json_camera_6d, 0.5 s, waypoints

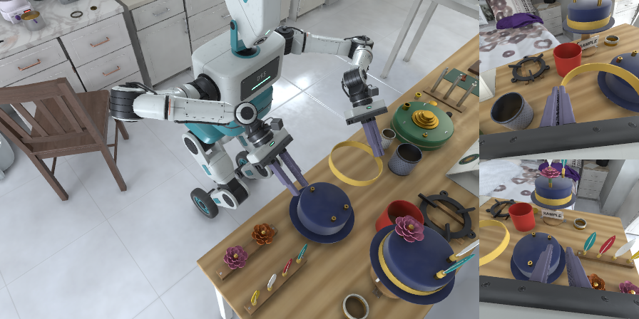R 169 78 900, 60 78 18, -68 62 -38, 28. L 459 -23 1049, 31 95 2, -92 31 -23, 2. Base. Camera 970, 0 -59 -81
{"right": {"position": [0.169, 0.078, 0.900], "rotation": [0.410, -0.109, -0.906, -0.684, 0.620, -0.384], "gripper": 0.028}, "left": {"position": [0.459, -0.023, 1.049], "rotation": [0.223, -0.055, -0.973, -0.923, 0.310, -0.229], "gripper": 0.002}, "base": [0.000, 0.000, 0.000]}

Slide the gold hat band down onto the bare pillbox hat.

{"right": {"position": [0.160, 0.156, 0.907], "rotation": [0.366, -0.033, -0.930, -0.732, 0.607, -0.310], "gripper": 0.028}, "left": {"position": [0.386, 0.015, 0.968], "rotation": [0.247, -0.068, -0.967, -0.906, 0.339, -0.255], "gripper": 0.000}, "base": [0.000, 0.000, 0.000]}
